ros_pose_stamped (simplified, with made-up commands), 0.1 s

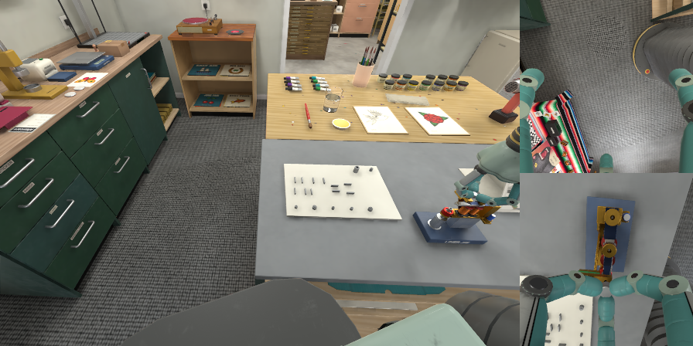R 259 -611 152, 0 -2 -100, -70 71 -1, 10, tips 0 -13 132, 11 6 132, -11 6 132. L 335 443 398, 0 0 -100, 0 -100 0, 142, tips 0 82 147, 71 -41 147, -71 -41 147. Base. Head -18 45. Camera 100 -26 565, 67 -22 -71, -31 -95 0
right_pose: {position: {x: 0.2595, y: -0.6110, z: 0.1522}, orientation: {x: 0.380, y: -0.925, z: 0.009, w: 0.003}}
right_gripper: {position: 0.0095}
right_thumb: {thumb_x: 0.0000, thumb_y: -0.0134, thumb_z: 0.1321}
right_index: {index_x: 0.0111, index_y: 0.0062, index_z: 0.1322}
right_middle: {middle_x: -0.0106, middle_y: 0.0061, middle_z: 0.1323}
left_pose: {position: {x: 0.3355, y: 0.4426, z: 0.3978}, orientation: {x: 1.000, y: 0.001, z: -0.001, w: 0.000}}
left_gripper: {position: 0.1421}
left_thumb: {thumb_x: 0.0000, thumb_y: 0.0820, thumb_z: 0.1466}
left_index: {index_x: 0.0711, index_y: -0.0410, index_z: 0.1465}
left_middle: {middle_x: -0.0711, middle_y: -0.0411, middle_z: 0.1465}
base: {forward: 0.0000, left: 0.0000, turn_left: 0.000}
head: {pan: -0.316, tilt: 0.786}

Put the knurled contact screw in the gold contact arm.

right_pose: {position: {x: 0.2597, y: -0.6115, z: 0.1456}, orientation: {x: 0.380, y: -0.925, z: 0.009, w: 0.003}}
right_gripper: {position: 0.0000}
right_thumb: {thumb_x: 0.0000, thumb_y: -0.0106, thumb_z: 0.1303}
right_index: {index_x: 0.0072, index_y: 0.0035, index_z: 0.1294}
right_middle: {middle_x: -0.0069, middle_y: 0.0040, middle_z: 0.1294}
left_pose: {position: {x: 0.3356, y: 0.4425, z: 0.3978}, orientation: {x: 1.000, y: 0.000, z: -0.001, w: 0.001}}
head: {pan: -0.314, tilt: 0.786}
